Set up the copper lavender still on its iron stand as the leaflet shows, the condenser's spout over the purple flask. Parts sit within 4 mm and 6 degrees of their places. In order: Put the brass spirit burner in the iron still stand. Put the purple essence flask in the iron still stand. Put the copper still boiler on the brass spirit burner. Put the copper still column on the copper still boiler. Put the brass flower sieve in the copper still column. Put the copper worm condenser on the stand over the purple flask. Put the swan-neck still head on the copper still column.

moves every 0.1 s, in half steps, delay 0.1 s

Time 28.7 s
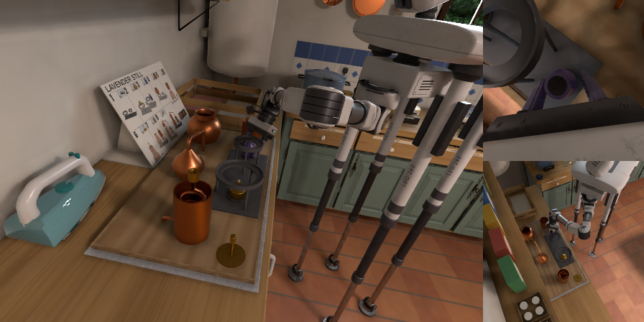C531 R521621469462586467436501577062e553547402

R522452519
R529430529
R525416537500506500500
R513410540500514502500
R485422540500526502500
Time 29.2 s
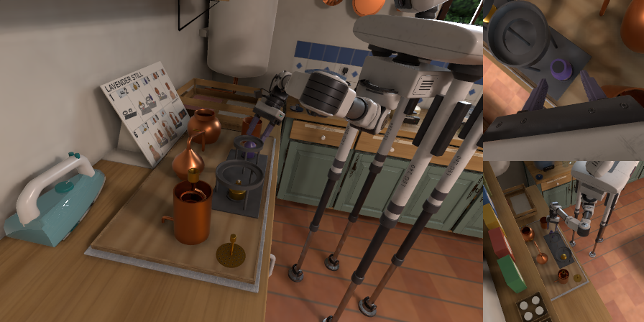C531 R526608475461586467437501577062e554540405

R453440537500536504500
R427460532500544504500
R413474528500550506500
R409480524500554506500
R413480524500554506500
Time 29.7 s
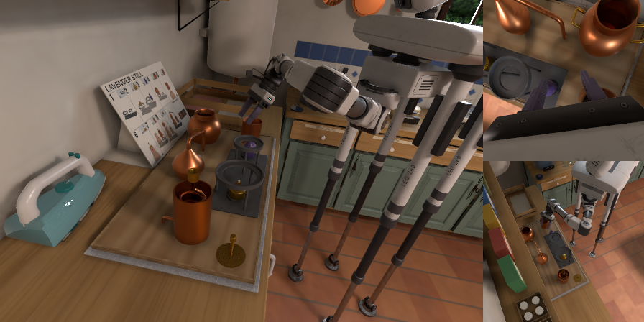C531 R512594484449585484469499595062e555538405

R423480522502554506500
R433482522502554508500
R444482521502554508500
R452482519500554506500
R460482517502554506500
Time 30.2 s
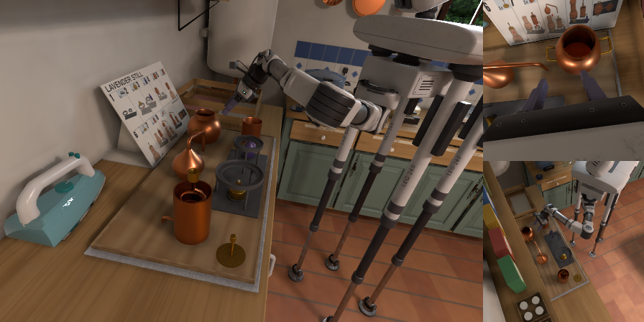C531 R496590490444582507510498599062e557545399

R468482515502554506500
R476482515502552506500
R480482514500548506500
R482486512500540506500
R486490508500528504500
